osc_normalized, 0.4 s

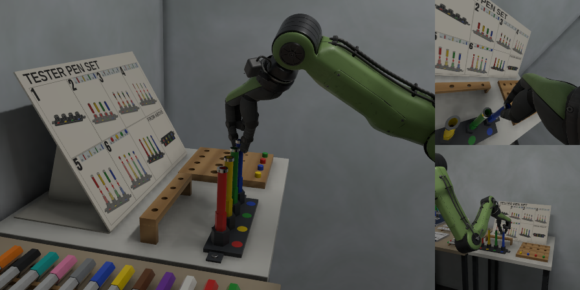R 460 -312 981, 3 -1 -100, 80 -61 3, 2, tips 15 35 125, 16 60 126, 6 44 71, -10 41 64. Camera 269 366 1208, 31 -90 -31, -94 -34 3

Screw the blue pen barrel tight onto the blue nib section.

[0.000, 0.000, 0.000, 0.000, 0.000, 0.000, 0.82, -0.046, -0.051, 0.007, 0.024, 0.048, 0.005, 0.000, 0.000, 0.000, 0.000, 0.000, 0.000]
